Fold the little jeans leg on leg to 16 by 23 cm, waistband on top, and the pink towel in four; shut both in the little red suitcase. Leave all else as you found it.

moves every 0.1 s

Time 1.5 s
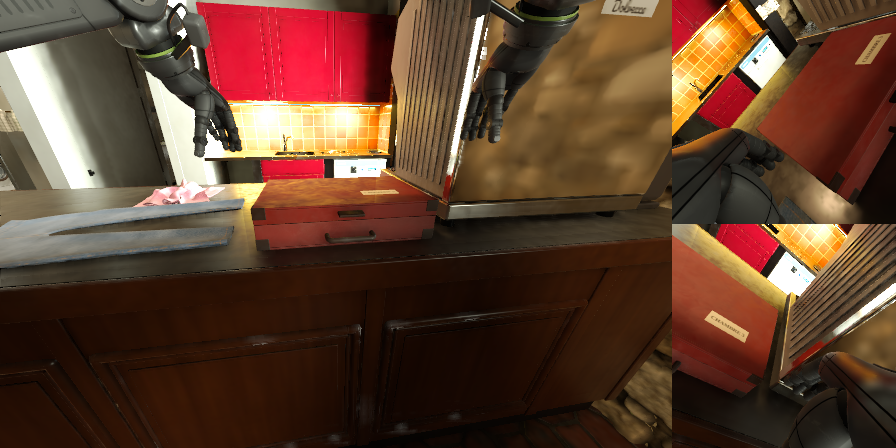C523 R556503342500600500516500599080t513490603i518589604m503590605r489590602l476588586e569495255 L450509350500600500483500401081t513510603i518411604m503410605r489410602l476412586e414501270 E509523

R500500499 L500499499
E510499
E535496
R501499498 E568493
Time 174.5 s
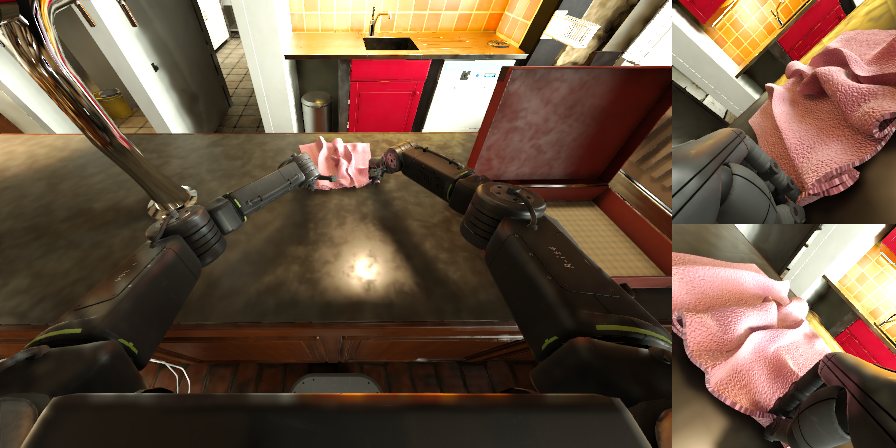C552 R533630400497600507469492595000t513533605i518543606m503541604r490538602l477540592e567571307 L480630393499599515509515401000t513473603i518461605m503462605r490462602l477460592e435581305 E500552

R501499498500501500500 L498501499
R502494496500503500500 L497495499499501500500t506460476
R504485494501505500500e519486499 L495487498
R506477491502506500500 L494478496500502500500
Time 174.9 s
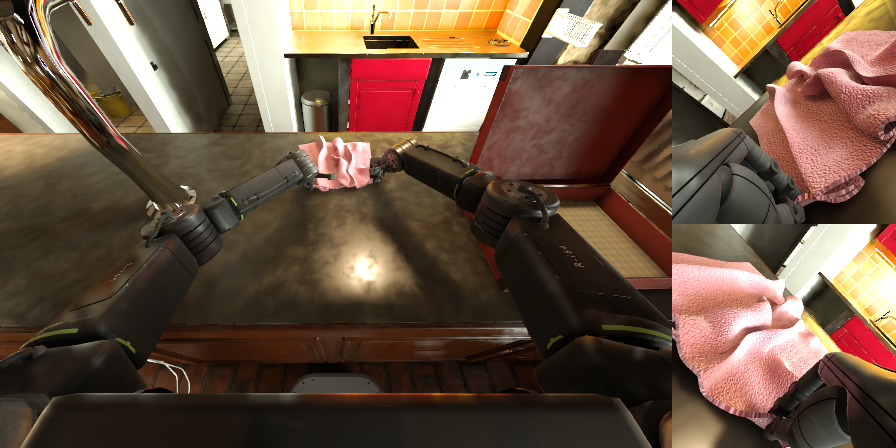C552 R533628398497600508473492596000t513533605i518543606m503540604r490538602l477540592e570569305 L479628392499599514508514401000t513473603i518460605m503461606r490462602l477460592e434580303 E500552

R506472487503507500500 L493473493501502500500
R507472485502507501500 L493472491501503499500
R508474485502507501500 L491474491
R509477486502506501500 L490476491500502500500
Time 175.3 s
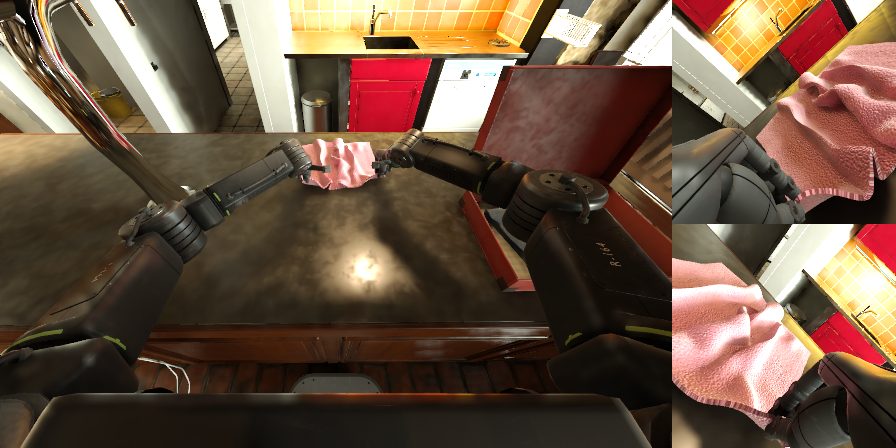C552 R536619394498599511481489598000t513533605i518543606m503540604r490538602l477540592e580563304 L476619390500599515505515401000t513473603i518460605m503461606r490462602l477460592e428578303 E500552

R510478485502506500500 L489478490
R510479484501505500500 L487479489501502500500e481490498
R511478482501505500500 L487479486
R511479480501505500500 L485479485
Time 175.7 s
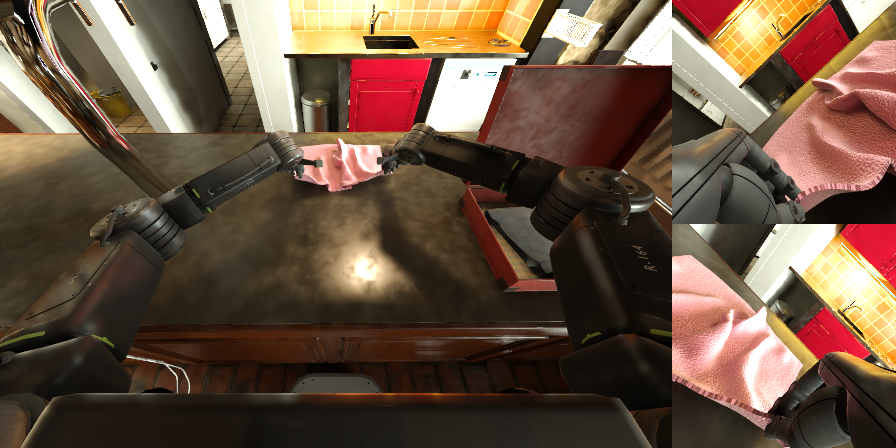C552 R540611389498599513487487598000t513533605i518543606m503540604r490538602l477540592e588559300 L472612386500599516503516401000t513473603i518460605m503461606r490462602l477460592e420575301 E500552

R512480479502506500500 L484480483500501500500
R513481478502506500500e520488489 L483481483500502500500
R514483477501505501500e520490488 L481483481
R515485476501505501500 L481484481501502500500
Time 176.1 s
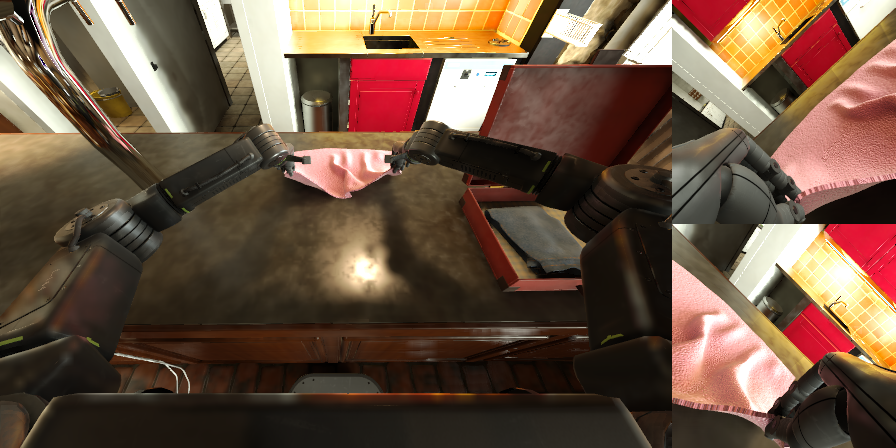C552 R544605382499599516494484599000t513534605i518543606m503540604r490538602l477540592e596555296 L466605380500599516502516401000t513473603i518460605m503461606r490462602l477460592e412573298 E500552

R514487477501505500500 L481486481
R513489479501504500500 L483488482
R510491483501503500500 L487491485
R508494487500502500500 L490494489500501500500
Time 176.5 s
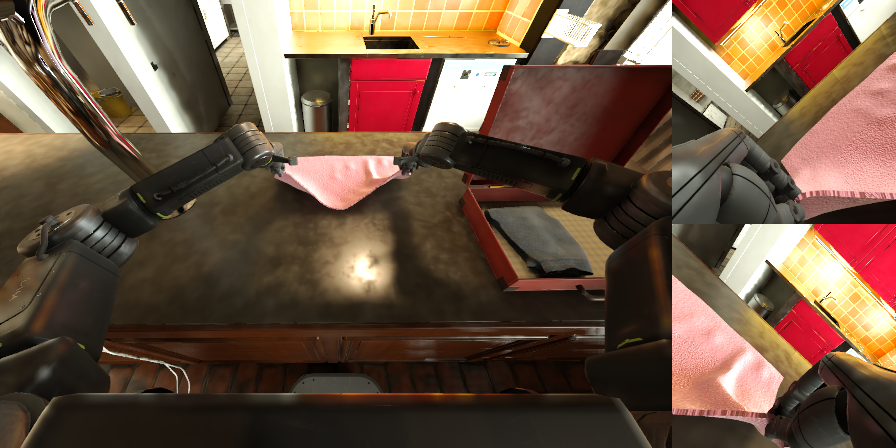C552 R549601375499598518499482598000t513534605i518543606m503540604r490538602l477540592e603554291 L461601375500598517501517402000t513473603i518460605m503461606r490462602l477460592e404572295 E500552

R504496492 L494497494
hold
hold
hold
hold
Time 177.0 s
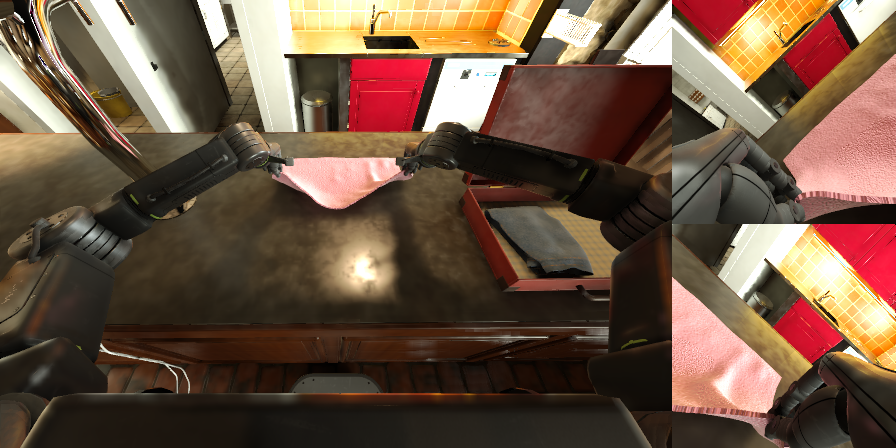C552 R549601374500599517499483599000t513534605i518543606m503540604r490538602l477540592e604553290 L460601374500598517500517402000t513473603i518460605m503461606r490462602l477460592e403571293 E500552

L500499498
R500498498e499497501 L500497498e501497501
R500492498e499492501 L500492498e501491501
R500483499e499484501 L500483499e501483501
R500474499e499478501 L500475498e502477501
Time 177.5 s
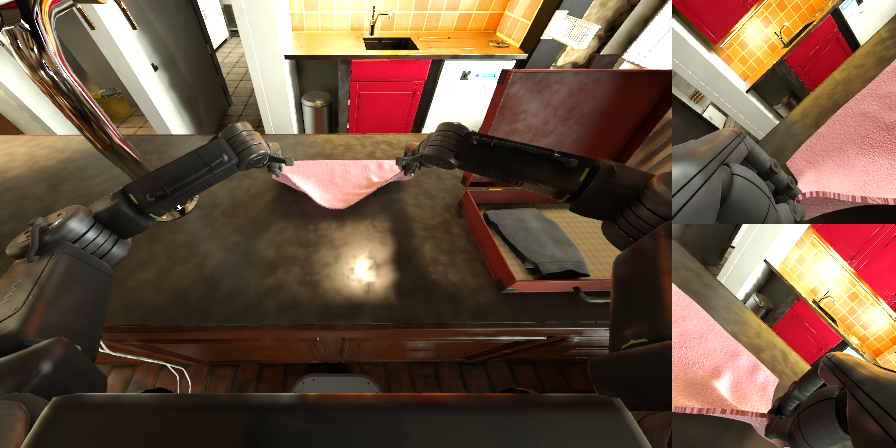C552 R550600374500599517499483599000t513534605i518543606m503540604r490538602l477540592e604554290 L460600374500598517500517402000t513473603i518460605m503461606r490462602l477460592e403572293 E500552

R500468499e499472501 L499468498e502472502
R500468498e499472501 L500468498e502472502
R500471498e499473501 L499470499e502473502
R500474499e498476501 L500474499e502475501
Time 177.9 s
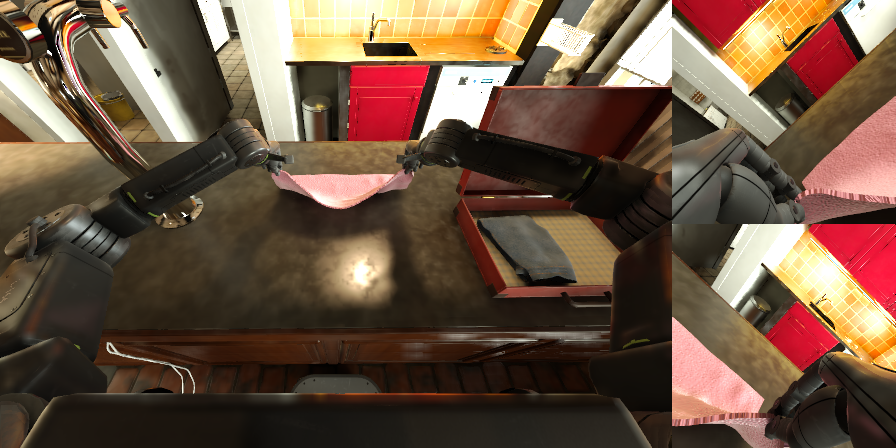C552 R550599374500599517499483599000t513534605i518543606m503540604r490538602l477540592e604552290 L460599374500598517500517402000t513473603i518460605m503461606r490462602l477460592e403570293 E500552

R500474499e498475502 L500474499e502474501
R500473499e498473502 L500473499e502473501
R500474498e498473501 L500474499e502473501
R500478498e498476502 L500478498e502476500
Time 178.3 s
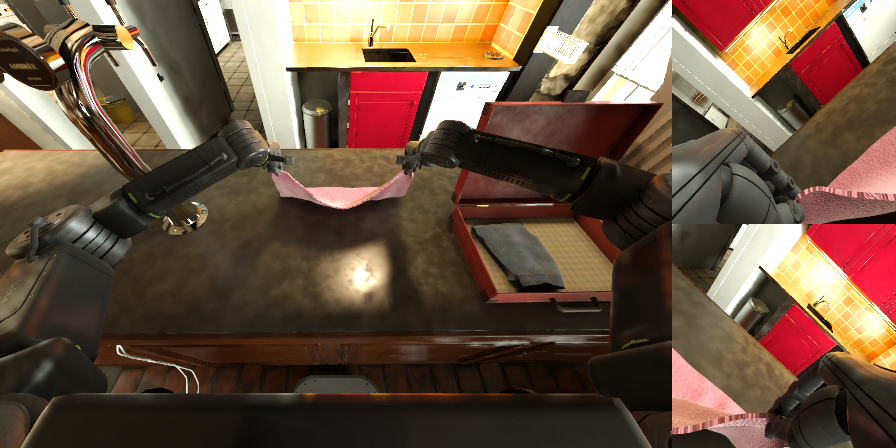C552 R550600374500599517499483599000t513534605i518543606m503540604r490538602l477540592e604554290 L460600374500598517500517402000t513473603i518460605m503461606r490462602l477460592e403572293 E500552

Re498485502 L500487498e502484501
R500494499
hold
hold
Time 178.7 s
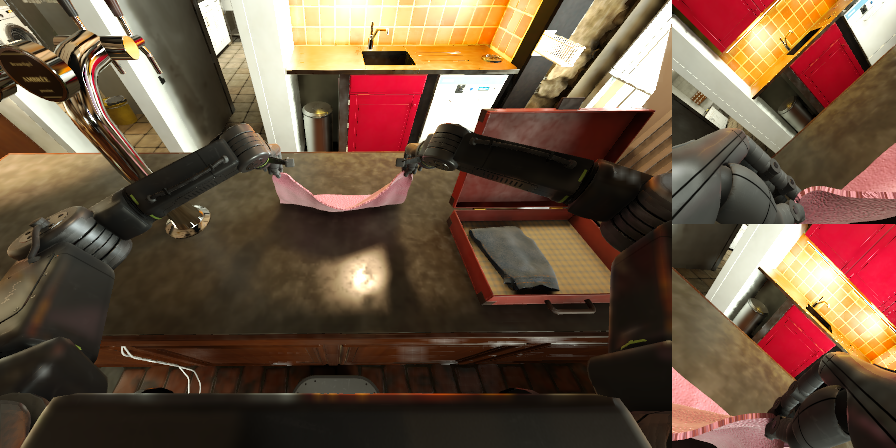C552 R550601374500599517499483599000t513534605i518543606m503540604r490538602l477540592e604553290 L460601374500598517500517402000t513473603i518460605m503461606r490462602l477460592e403571293 E500552

hold
hold
hold
R501501493501501500500 L498501493
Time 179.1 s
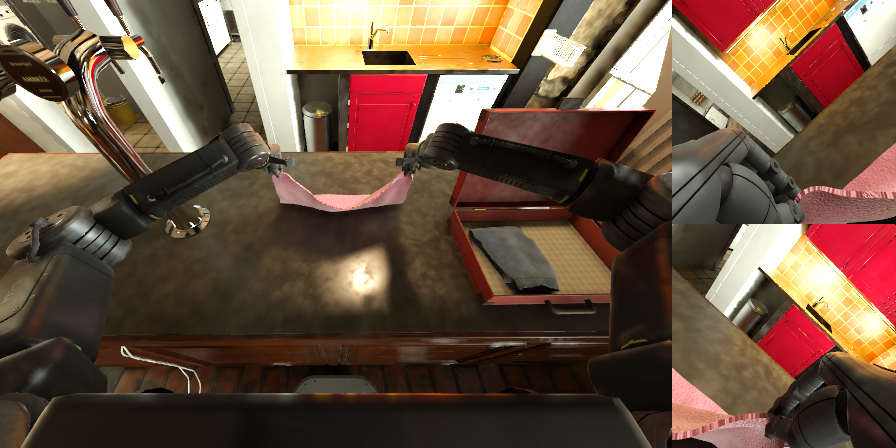C552 R550601374500599517499483599000t513534605i518543606m503540604r490538602l477540592e604553290 L460601374500598517500517402000t513473603i518460605m503461606r490462602l477460592e403571293 E500552

R502504487 L497504487
R505509478 L494509478501500500500
R506511472501500500500 L494511472
R508514468 L492514468
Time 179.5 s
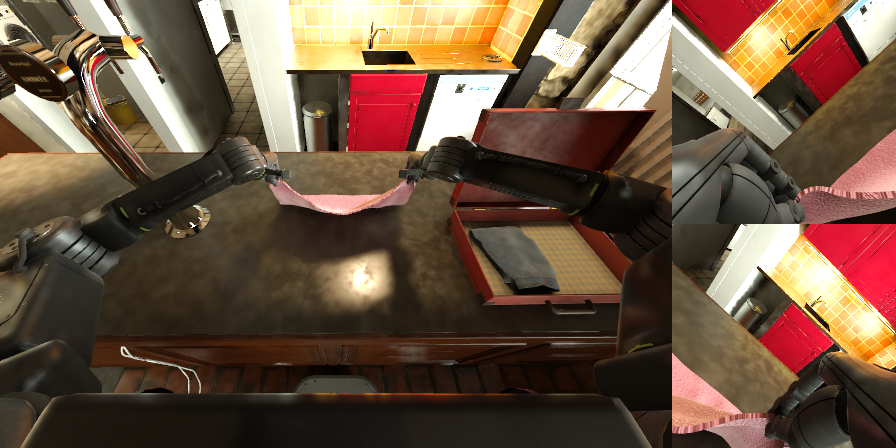C552 R551604367500598518500482598000t513534605i518543606m503540604r490538602l477540592e608555286 L458604367500598518500518402000t513472603i518460605m503461606r490462602l477460592e399573289 E500552

R508514467501500500500 L492514467501500501500
R508515467501500500500 L492515467
R507515468 L492515467
R507515468501500500500e513504482 L492515467500500500500
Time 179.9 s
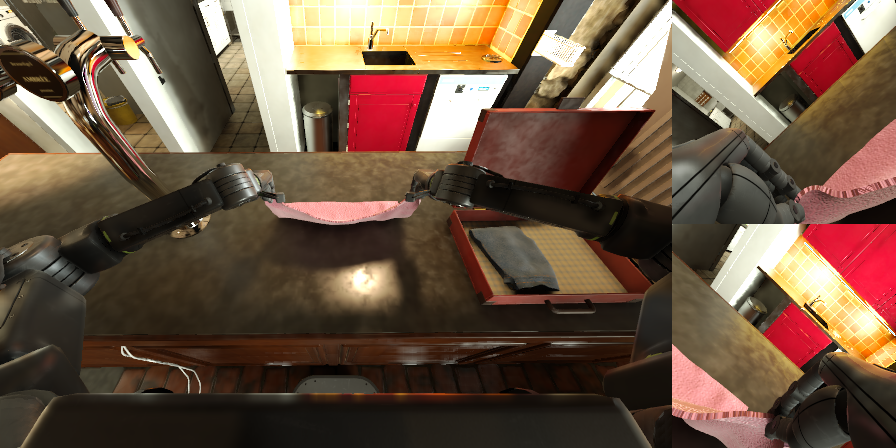C552 R554609356500598520500480598000t513534605i518543606m503540604r490538602l477540592e613558280 L455609356500598520500520402000t513472603i518460605m503461606r490462602l477460592e393575283 E500552

R507514468 L492514468501499500500
R507513470501500500500 L493513470
R507511474 L494511474
R505509479 L495508479
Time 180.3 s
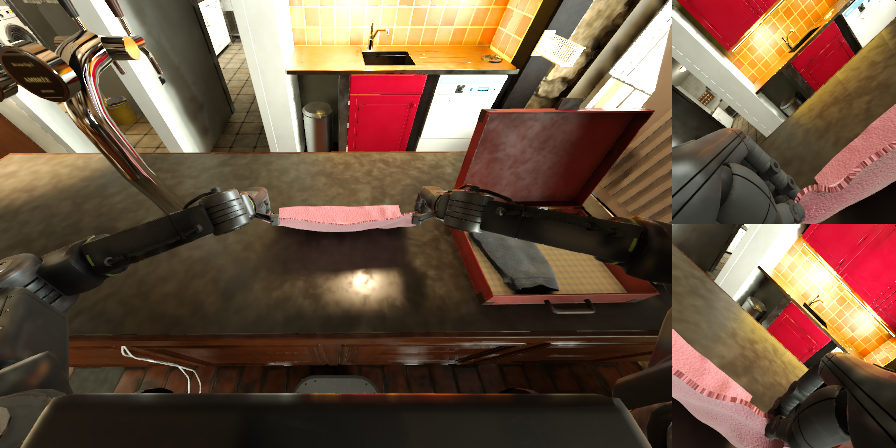C552 R556614348500598521500479598000t513534605i518543606m503540604r490538602l477540592e618559273 L453614348500598521501521402000t513472603i518460605m503461606r490462602l477460592e388577276 E500552

R504507485500500500500 L496506485
R502504491 L498504491
hold
hold
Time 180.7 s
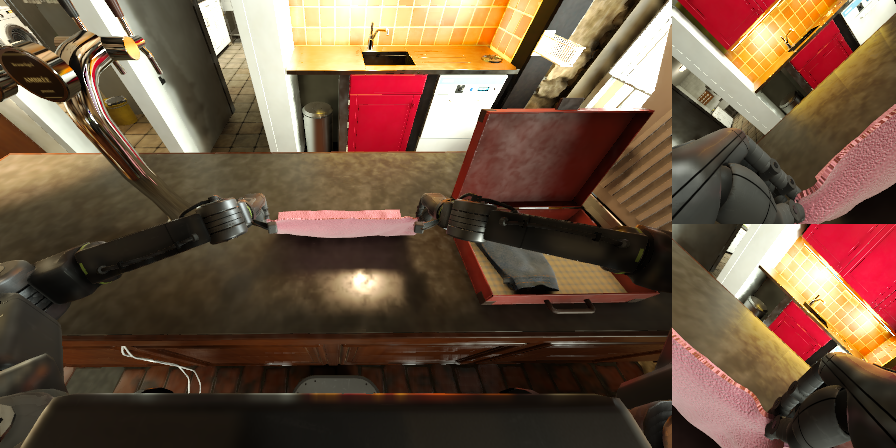C552 R557616344500598521500479598000t514534605i518543606m503540604r490538602l477540592e619560271 L452616344500598521501521402000t513472603i518460605m503461606r490462602l477460592e386577274 E500552

hold
hold
hold
hold
L499498498
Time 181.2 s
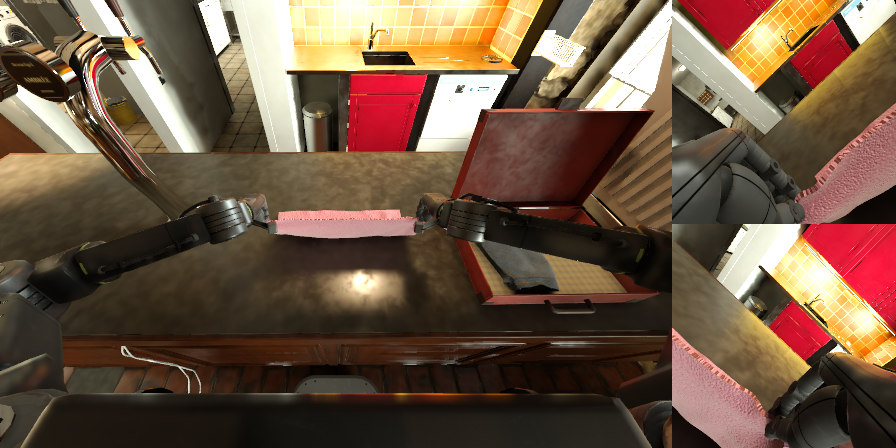C552 R557616344500598521500479598000t514534605i518543606m503540604r490538602l477540592e619560271 L452616344500598520501520402000t513472603i518460605m503461606r490462602l477460592e386577274 E500552

hold
hold
hold
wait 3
R506492497499500500500 L505493497499503500500
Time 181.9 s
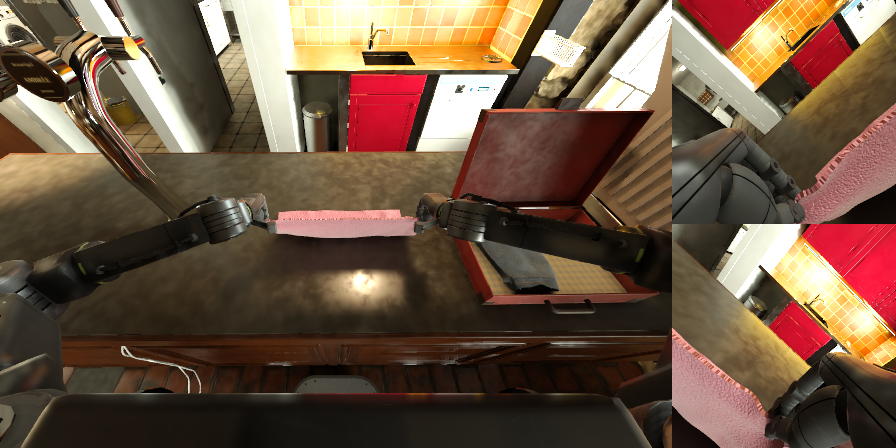C552 R557616344500598521500479598000t514534605i518543606m503540604r490538602l477540592e619560271 L452615344500598520501520402000t513472603i518460605m503461606r490462602l477460592e386577273 E500552

R513485495497500500500 L511485495498505500500e502492508
R520478492495500500500 L518478491495509500500
R524477489494500500500 L522476488493511501500
R523482486493500500500 L520482485493512501500
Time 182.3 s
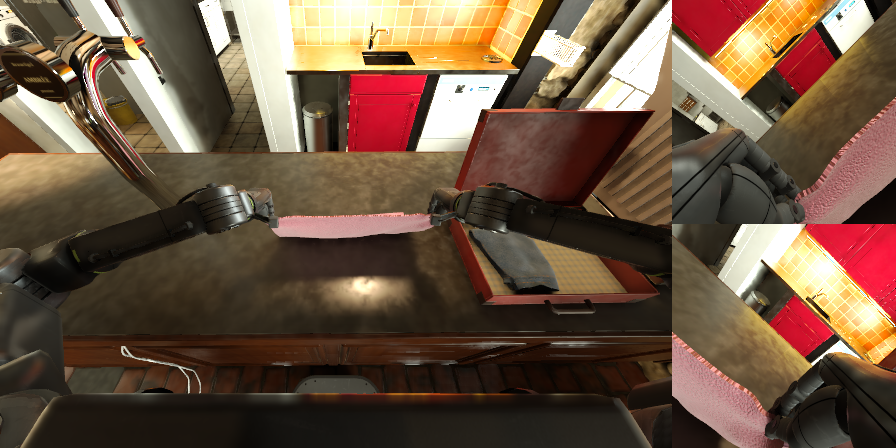C552 R564609341500599515500485599000t514534605i518543606m503540604r490538602l477540592e622556265 L458609341501599515491515402000t513472603i518460605m503461606r490462602l477460592e387574276 E500552

R519490484493500500500 L516491484493512501500
R513503482494500500500 L511505481494510501500
R509515480495500500500 L508517480495508501500
R506526478496500500500 L505528477496507501500
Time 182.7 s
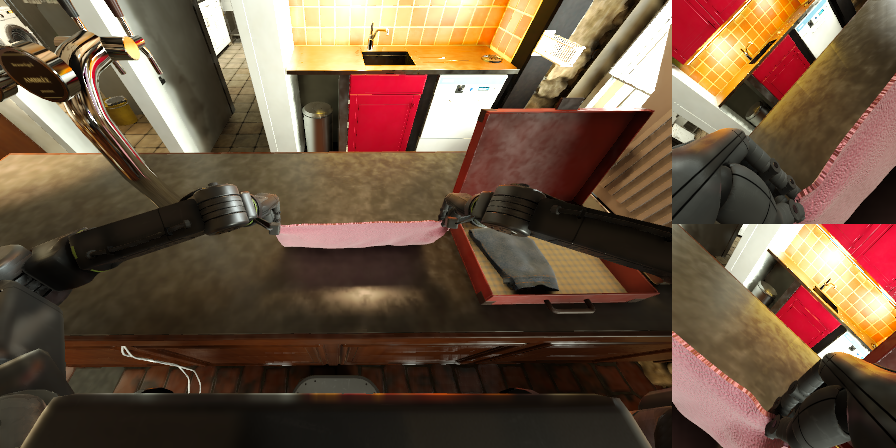C552 R568611335500600508500492600000t514534605i518543606m503540604r490538602l477540592e625555259 L462611335501600508479508402000t513472603i518460605m503461606r490462602l477460592e387573277 E500552

R505532477496501500500 L504534476496506500500
R503535476497501500500 L502535476496505500500
R502534476497500500500 L501534476497504500500
R500532477 L500532477
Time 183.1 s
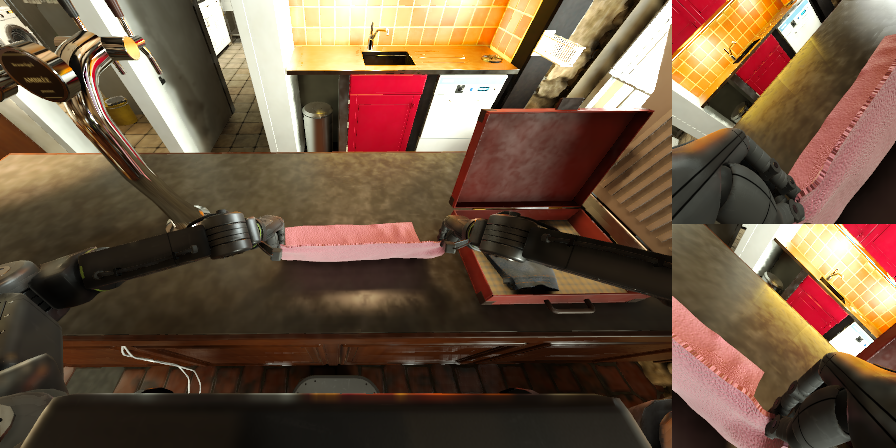C552 R569623327499600505500495600000t514534604i518544606m503540604r490538602l477540592e626557256 L463622327501600504474504404000t513472603i518460605m503461606r490462602l477460592e386577274 E500552

R500531477 L499532477
R500530477 L499531477e498510489
R500530477e500506498 L499531477e499509490
R500529477 L499530477
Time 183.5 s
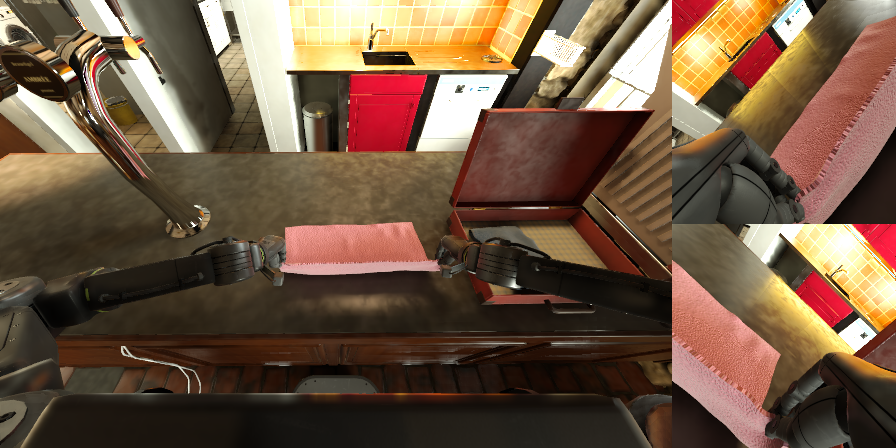C552 R569633320499600504500496600000t514534604i518544606m503540604r490538602l477540592e626560254 L463633320501600504473504404000t513472603i518460605m503461606r490462602l477460592e386581270 E500552

R500529477 L499529476
R500528475501500499500 L499528475501500500500
R500526474502500500500 L500526473502499500500
R500525472503500500500 L499525472503499500500
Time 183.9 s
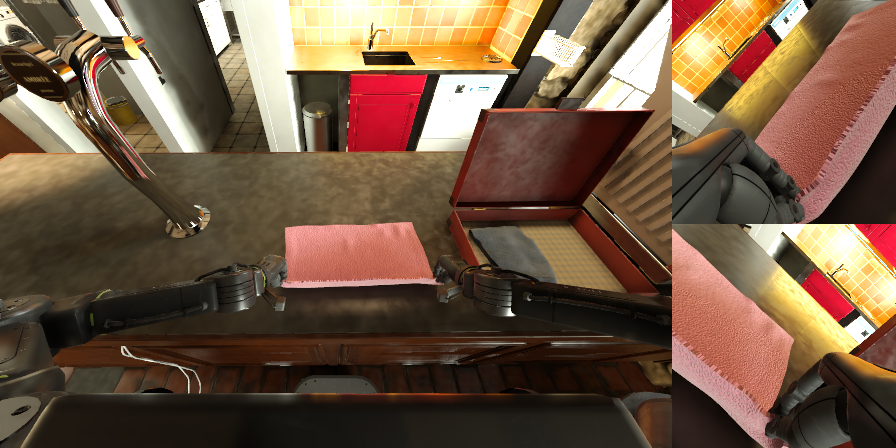C552 R569643312500600505500495600000t514534604i518544606m503540604r490538602l477540592e626562252 L463643311501600505474505404000t513472603i518460605m503461606r490462602l477460592e385585265 E500552

R500524471504500500500 L499524471503498499500
R500522473 L499522473503498499500
R500518476503500500500 L500518476503498499500
R500514481 L500514481
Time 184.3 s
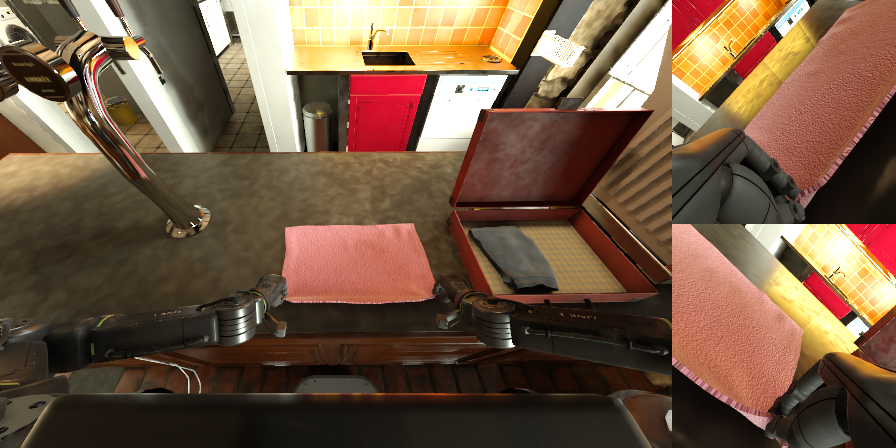C552 R569650304500600509500491600000t514534604i518544606m503540604r490538602l477540592e626565250 L463649304502600508476509403000t513472603i518460605m503461606r490462602l477460592e385589259 E500552

R500510486502500500500 L499510486502499500500
R500506491 L499506491
R500502495 L499502495501500500500
hold
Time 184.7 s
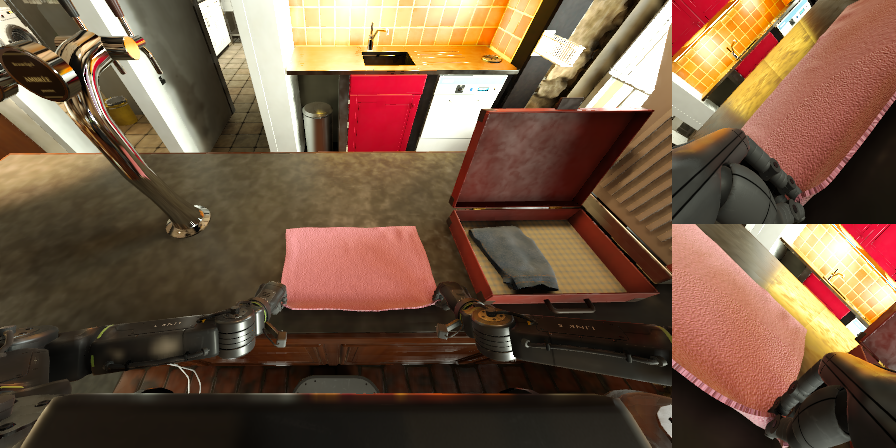C552 R569652301500599511500489599000t514534604i518544606m503540604r490538602l477540592e626566249 L463652300502599510476511403000t513472603i518460605m503461606r490462602l477460592e385591257 E500552

hold
hold
R500494499 L499495500499500500500
R500489500499500500500 L499489500498499500500
R500481502498500500500 L499481502498499501500
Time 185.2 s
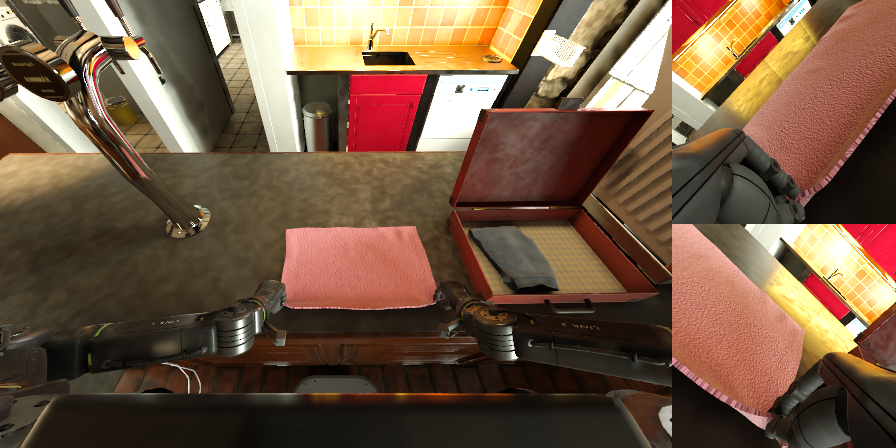C552 R569650301500600510500490600000t514534604i518544606m503540604r490538602l477540592e626566249 L463650301502600509477509403000t513472603i518460605m503461606r490462602l477460592e385590257 E500552

R500476505497500500500 L500476504497498501500
R500471509496500500500 L500472508496497501500
R499469513495500500500 L499469512495497501500e500488517
R499469517495500500500 L499469516495497501500
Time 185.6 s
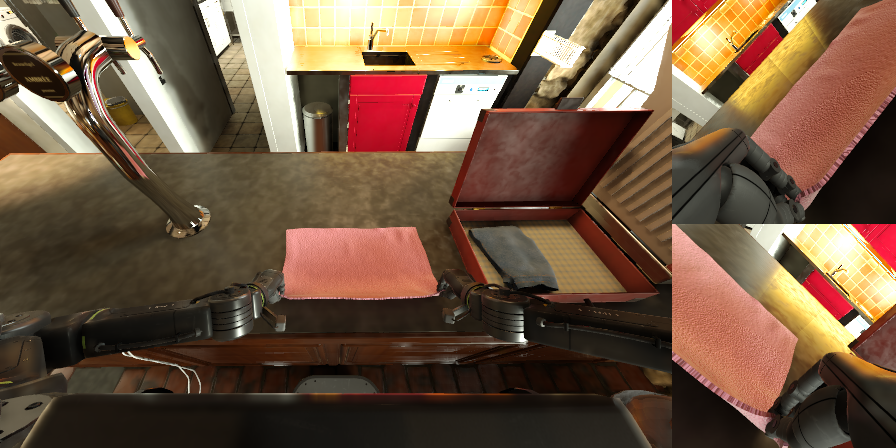C552 R569642304500600506500494600000t514534604i518544606m503540604r490538602l477540592e627561247 L463642303501600505480505402000t513472603i518460605m503461606r490462602l477460592e385588261 E500552

R498470520495500500500 L498470520495498501500
R499472524496500500500 L499473523496498501500
R499474527497500499500 L498475526497497501500
R499478530498500499500 L498478529498497501500
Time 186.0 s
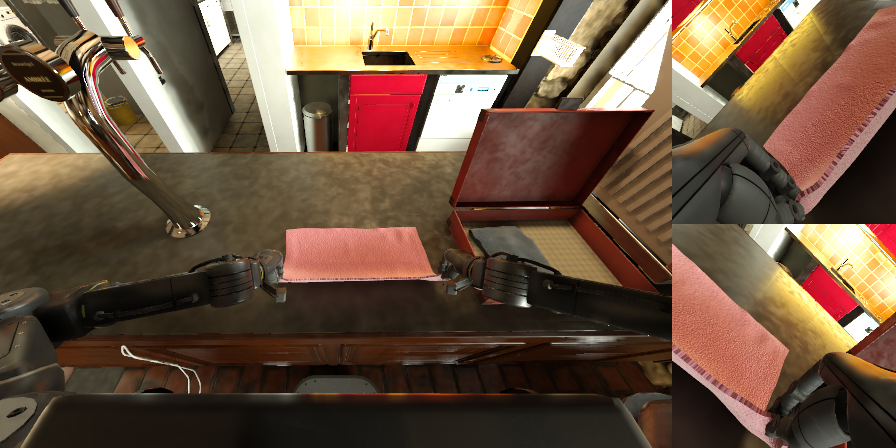C552 R569633311500600500500500600000t514534604i518544606m503539604r490538602l477540592e627559249 L463632311500600500482500402000t513472603i518460605m503461606r490462602l477460592e385584267 E500552

R498481532 L497481531498497501500
R498484534499500500500e494496524 L498484533499497500500
R498487536499500500500e493497526 L498487534499497500500e507488520
R498490537498500500500 L497491536499497500500e507486521
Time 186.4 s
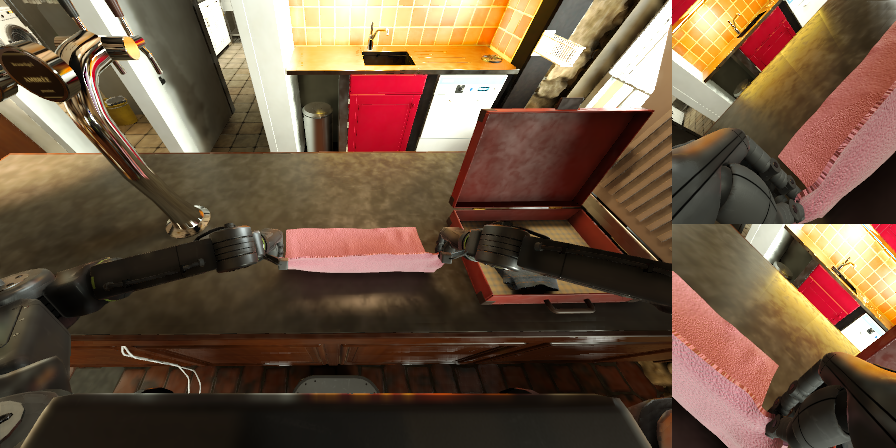C552 R568627325500600498500502600000t514535604i518544606m503539604r490538602l477540592e625558256 L462626323499600497487497401000t513472603i518460605m503461606r490462602l477460592e388581273 E500552

R498494538498500500500 L497494537498497500500e510488522
R498498538497500500500 L497499538497497500500e511491521
R497501539497500500500 L497502538496497501500e513491522
R497505538496500500500 L497506537496498501500e514490522
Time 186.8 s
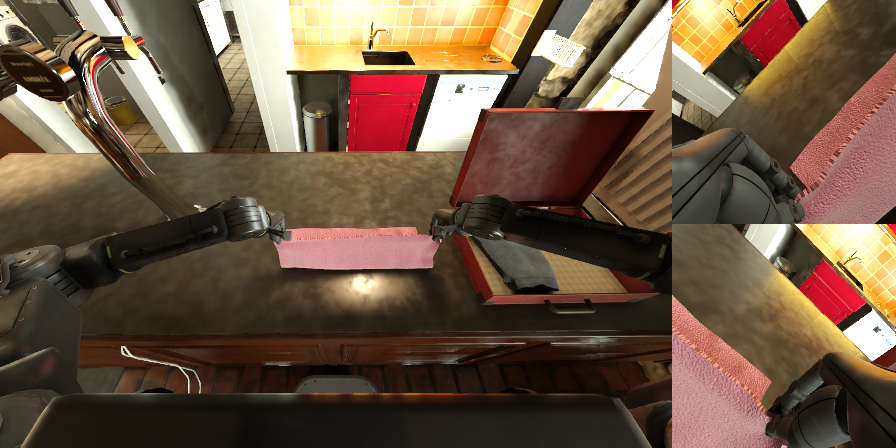C552 R568626338500600493500507600000t514535604i518544606m503539604r490538602l477540592e621559266 L462626336499600493490493401000t513472603i518460605m503461606r490462602l477460592e391577280 E500552

R498509537495500500500 L497509536495498501500e516495520
R498513536495500500500 L497513535495497501500
R498516534495500500500 L497516533495497500500
R498519531495500499500 L498520530495497500500
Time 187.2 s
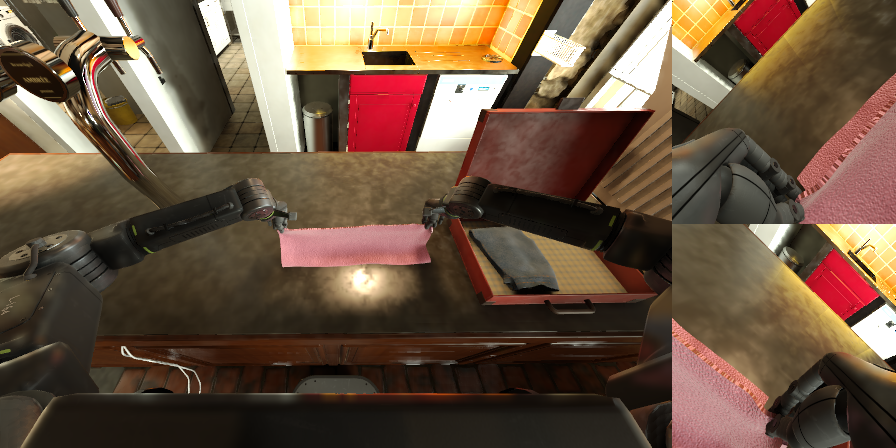C552 R567630349499599487500513599000t514535604i518544606m503539604r490538602l477540592e615560276 L461630347499599487493487401000t513472603i518460605m503461606r490462602l477460592e397577286 E500552

R499522528495500499500 L498523528495497500500
R499524524496500499500 L498525524496497501500
R499524520496500500500 L498525520496497501500
R499525516496500500500 L498526515496497501500
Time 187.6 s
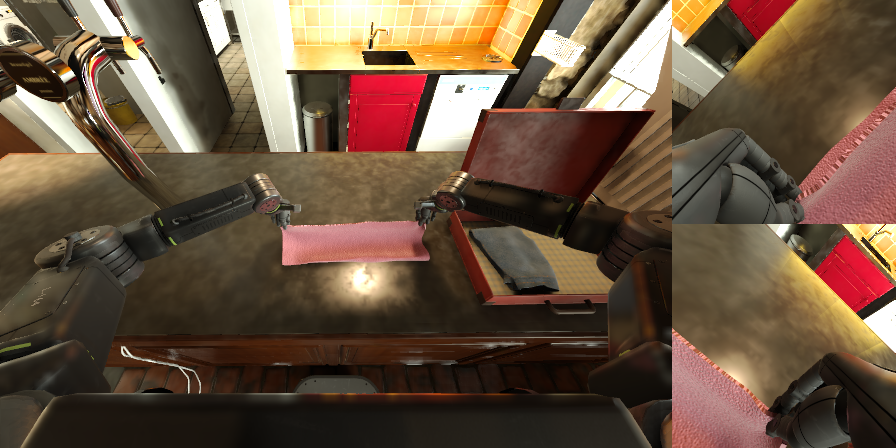C552 R567639359500598480500520598000t514535604i518545606m503539604r490538602l477540592e608564285 L461639357499598479496479402000t513472603i518460605m503461606r490462602l477460592e404579291 E500552

R500526513496500500500 L498527512496498500500
R499525509497500500500 L498526509497498500500
R499523506497500499500e482511513 L498524507497498500500
R499519503497500499500e485508510 L499520504497498501500
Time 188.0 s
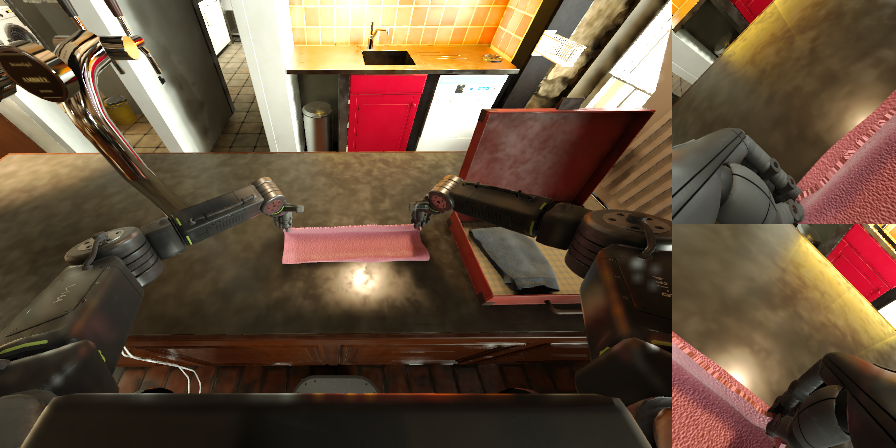C552 R567647362499597476500524597000t513535604i518545606m503539604r490538602l477540592e601569289 L461646360500597475499475403000t513472603i518460605m503461606r490462602l477460592e410583293 E500552

R500516502e487507509 L499517501
R500512500499501500500 L499513500499499501500
R500508499499500500500 L499509499499499500500
R500504498 L500505499
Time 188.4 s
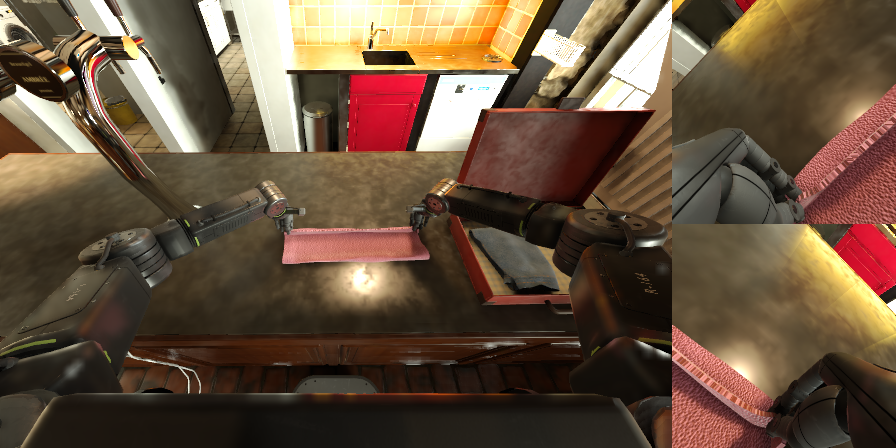C552 R567652363500596473500527596000t513535604i518545606m503539604r490538602l477540592e598570291 L461652361500596473500473404000t513472603i518460605m503461606r490462602l477460592e412585294 E500552

R500502499
hold
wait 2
L498501498
R500499499502500500500t505536476i497476487m501493495r499503501l499502500 L498501498502500500500t505465480i496521488m501510493r499498500l499498500
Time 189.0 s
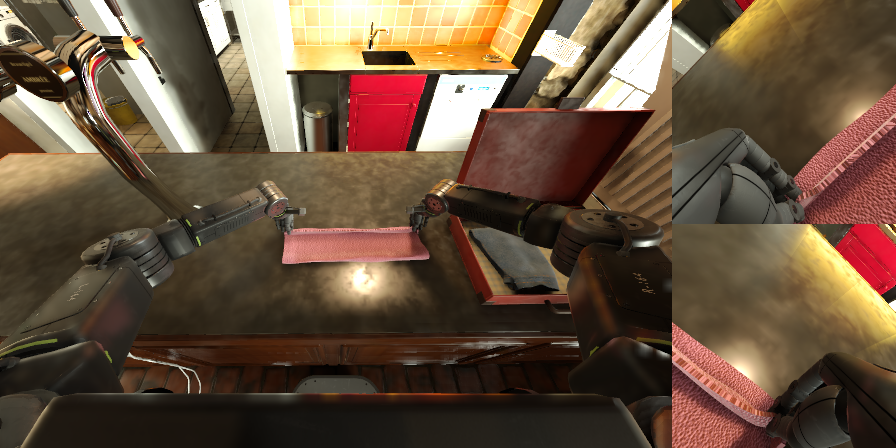C552 R567652363500596473500527596000t513535604i518545606m503539604r490538602l477540592e598571292 L461652361500596472500472404000t513472603i518460605m503461606r490462602l477460592e413585294 E500552

R500499499504500500500t502516491i499493496m500505500r499508501l498511501 L498501499504500500500t502481492i499505496m500497498r499493500l498491501
R500499500506500500500t499490499i499513500m500518501r499521501l498520501 L499501499506500500500t500503500i500486501m500482500r498480501l498482501
R499499500507500500500t497479500i499517499m498521501r500523500l500520500 L499501500507500500500t500511501i499479500m500480499r499480501l500478500
R499499500507500500500t496475501i498517498m499520501 L499500499507500500500t500515502i499479500m500482499r501487500l501484499e496499498
